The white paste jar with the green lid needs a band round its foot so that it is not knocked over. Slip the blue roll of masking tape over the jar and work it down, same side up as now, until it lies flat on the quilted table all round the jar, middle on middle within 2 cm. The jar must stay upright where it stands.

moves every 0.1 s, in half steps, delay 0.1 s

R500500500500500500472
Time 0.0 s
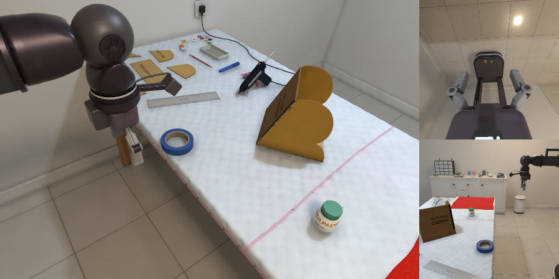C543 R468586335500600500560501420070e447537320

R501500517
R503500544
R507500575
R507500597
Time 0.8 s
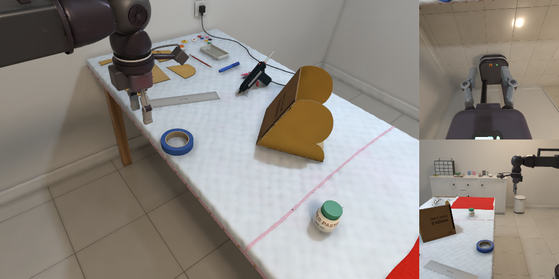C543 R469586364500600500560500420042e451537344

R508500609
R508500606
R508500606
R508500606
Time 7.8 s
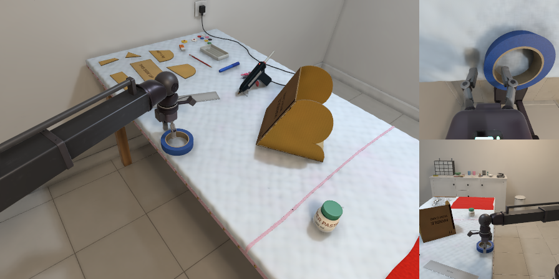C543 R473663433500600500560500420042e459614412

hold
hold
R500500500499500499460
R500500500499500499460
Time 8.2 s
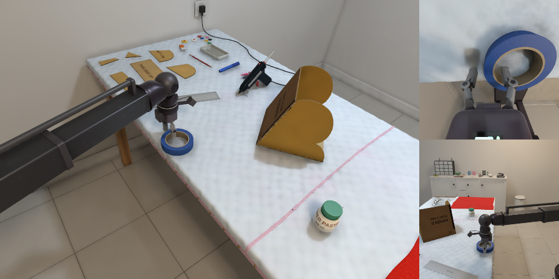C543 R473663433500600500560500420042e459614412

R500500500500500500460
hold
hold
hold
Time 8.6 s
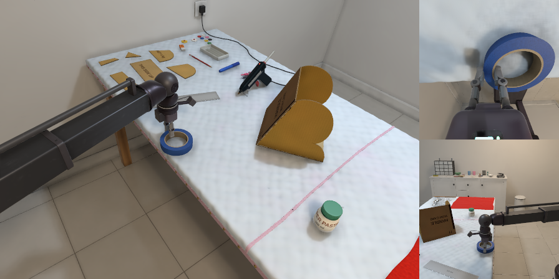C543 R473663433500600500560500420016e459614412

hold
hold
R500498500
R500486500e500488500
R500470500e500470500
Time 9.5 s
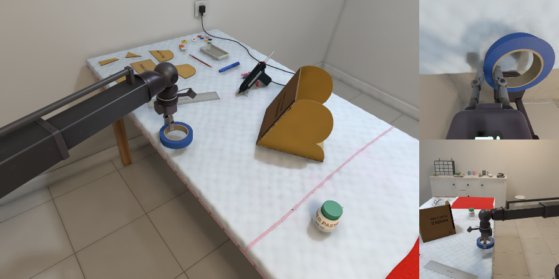C543 R473654433500600500560500420015e459606412

R500442500e500456500
R500442500e500456500
R500450500e500456500
R500466500e500466500
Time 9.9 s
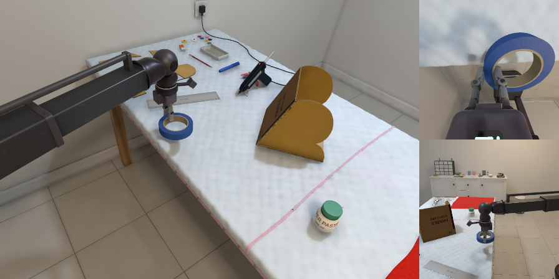C543 R473644433500600500560500420015e459596412

hold
hold
hold
hold
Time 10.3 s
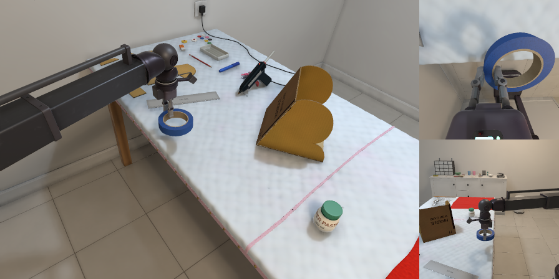C543 R473641433500600500560500420015e459592412

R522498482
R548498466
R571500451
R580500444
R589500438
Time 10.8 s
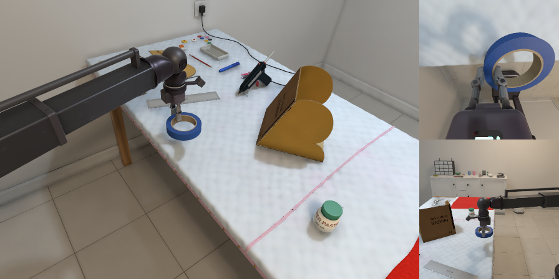C543 R482641427500600500560500420015e467592407

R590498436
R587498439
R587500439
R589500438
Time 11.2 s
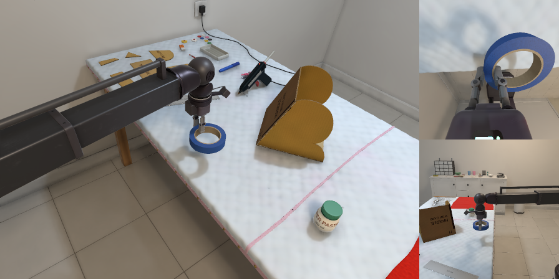C543 R501641414500600500560500420015e484592395

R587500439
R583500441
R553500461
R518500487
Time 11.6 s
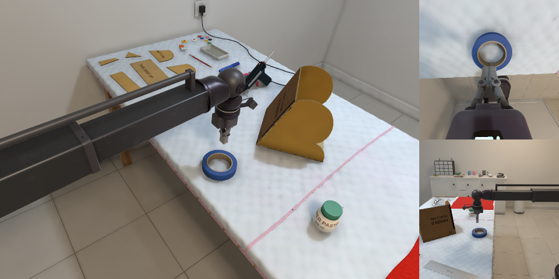C543 R520641401500600500560500420000e501592383

hold
R500500500500500500540
R486500509500500500540
R464500527500500500540
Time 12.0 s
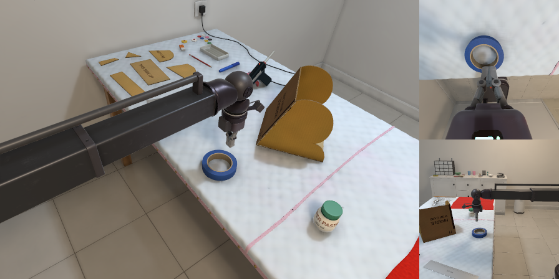C543 R522641399500600500560500420000e504592382

R448500541500500500536
R442500544
R452500537
R467500527
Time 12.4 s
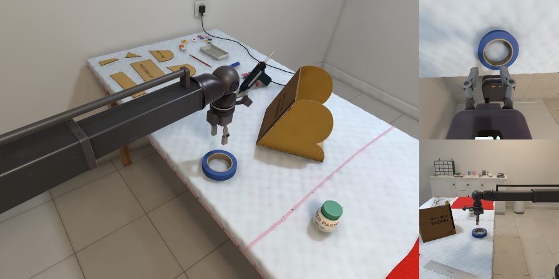C543 R513641406500600500560500420042e495592388

R482500513
R493500504
hold
R499500501
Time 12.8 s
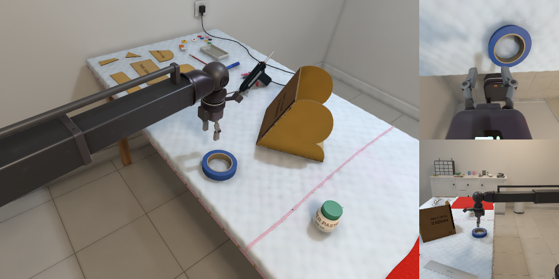C543 R508641410500600500560500420042e490592391

hold
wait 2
R500506500e499506501
R500520500e499522501
R500538500e499536501
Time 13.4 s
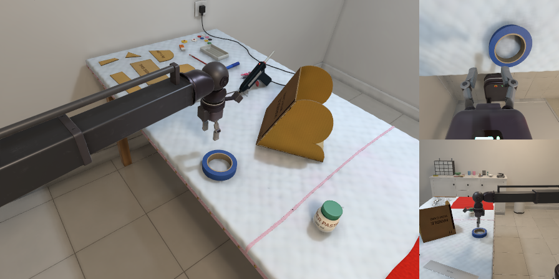C543 R508641410500600500560500420042e490592391

R500550500e500544500
R500554500e500546500
R500550500e500544500
R500540500e499542501
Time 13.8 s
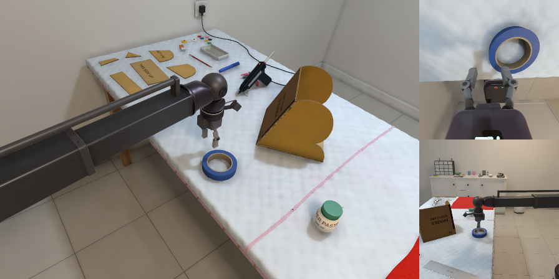C543 R508650410500600500560500420042e490601391

R500524500e499524501
hold
hold
R505498494
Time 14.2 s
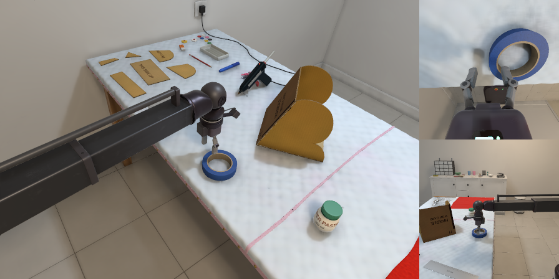C543 R508656410500600500560500420042e490607391

R507498490
R505500491
R503500494
hold
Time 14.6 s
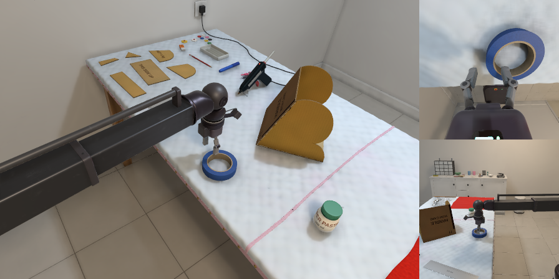C543 R509655408500600500560500420042e491607390

hold
hold
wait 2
R500504500
R500516500e499516501
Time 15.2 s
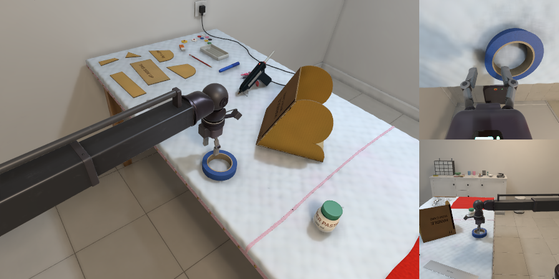C543 R509656408500600500560500420042e491607390

R500530500e499530501
R500534500e499534501
R500526500e499526501
R500510500
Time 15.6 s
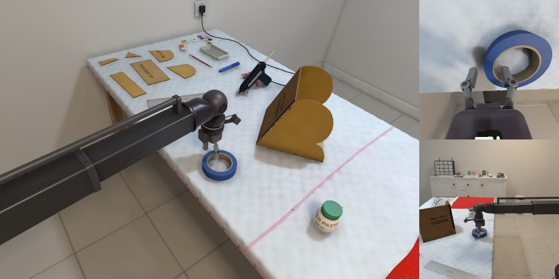C543 R509661408500600500560500420042e491612390

hold
hold
hold
R500498500500502500460
R500498500500502500460
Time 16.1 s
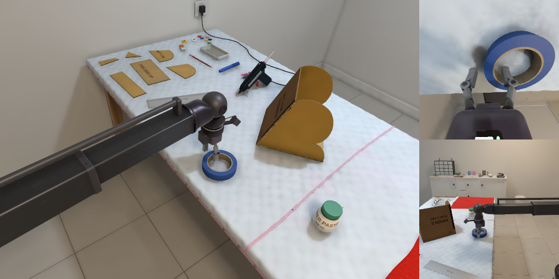C543 R509662408500600500560500420042e491613390

R500500500500500500460
hold
hold
hold
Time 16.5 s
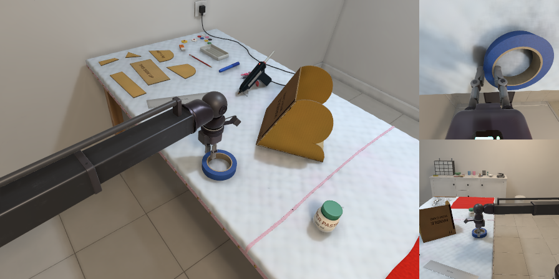C543 R509662408500600500559500419016e491613390

hold
hold
R500498500
R500486500e499488501
R500470500e499470501
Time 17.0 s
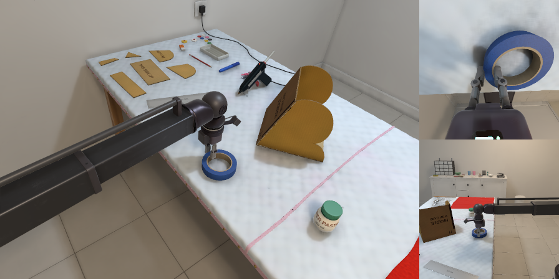C543 R509662408500600500559500419015e491613390

R500454500e499460501
R500444500e499456501
R500440500e497454500
R500440500e497456500
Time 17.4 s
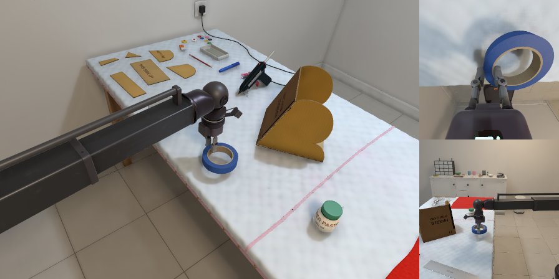C543 R509653408500600500559500419015e491605390

R500442500499500499500e497456500
R500442500e497456500
R500450500e499456499
R500466500e500466497
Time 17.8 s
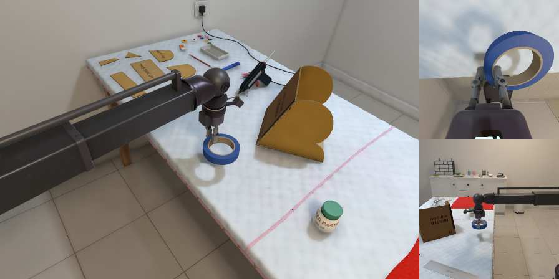C543 R509643408500600500559500419015e491595390

hold
hold
hold
hold
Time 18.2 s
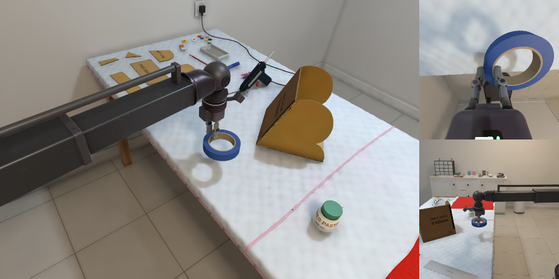C543 R509640408500600500559500419015e491591390

R522498482
R550500464
R573500448
R583500441
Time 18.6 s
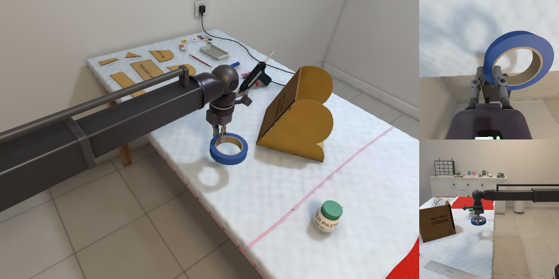C543 R516640403500600500559500419015e496591387

R591498435
R594498435
R591500438
R590500436
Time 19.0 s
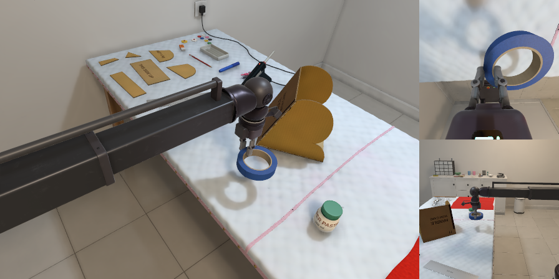C543 R536640390500600500559500419015e514591375

R591500435
R590498436
R591498435
R590500436
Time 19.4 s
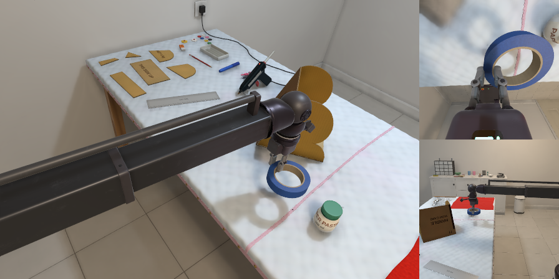C543 R555640376500600500559500419015e532591364

R583500441
R571500451
R551498463
R532498478
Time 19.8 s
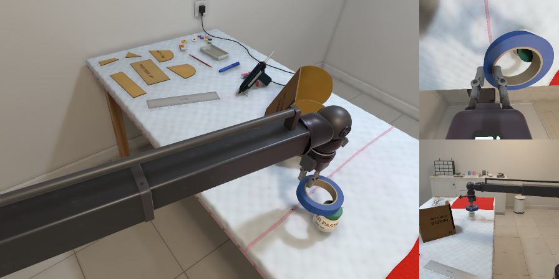C543 R572640364500600500559500419015e549591353

R515498487
R505498494
hold
hold
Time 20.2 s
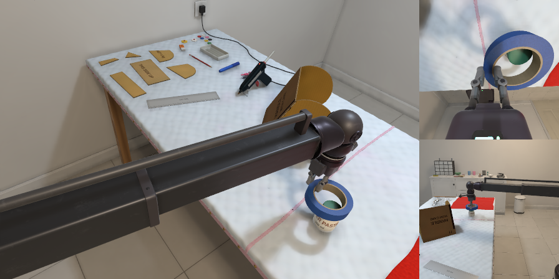C543 R575640362500600500559500419015e553591350

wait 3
R511500497
R521500492
R520500494
R508500497
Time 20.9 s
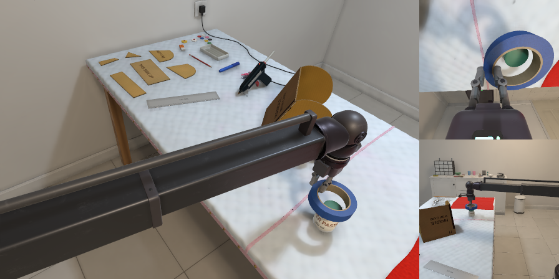C543 R578640361500600500559500419015e555591349

hold
R501500499
R501500499
hold
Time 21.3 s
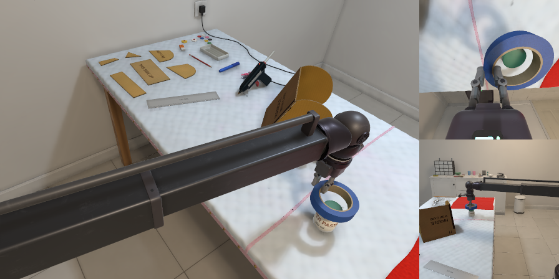C543 R579640361500600500559500419015e556591349

hold
R500504500
R500516500e500516500
R500532500e500532500
R500546500e500542500
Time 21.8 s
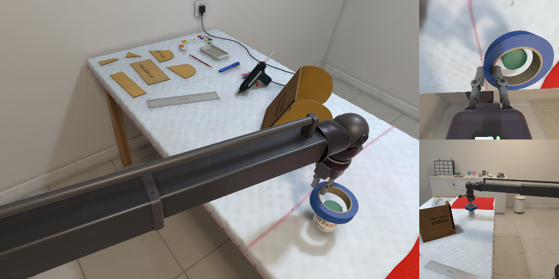C543 R579642361500600500559500419015e556592349

R500556500e500546500
R500558500e500546500
R500556500e500544500
R500556500e500544500
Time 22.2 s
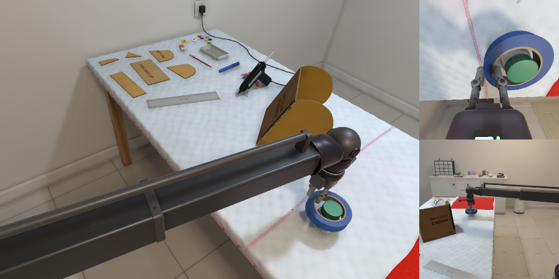C543 R579652361500600500559500419015e556602349

R500554500e500544500
R500544500e500544500
R500528500e500528500
hold
